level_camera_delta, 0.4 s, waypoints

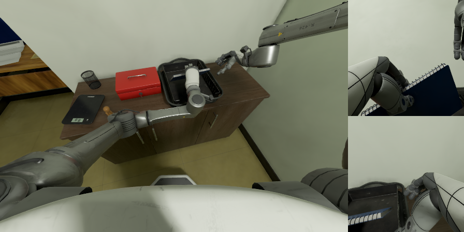R 258 393 614, -62 76 19, 19 -9 98, 76, tips 11 4 134, 25 97 136, 7 97 136, -12 98 132. L 98 406 577, -3 48 88, 8 88 -48, 8, tips 16 -36 133, 22 -61 135, 6 -60 134, -12 -59 131. Camera 553, 0 82 57, 100 0 0

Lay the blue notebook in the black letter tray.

R500500500500500500499t500501500i500500500m500500500r500499500 L501531498495504502492t495470487i500521490m500508496r500505498
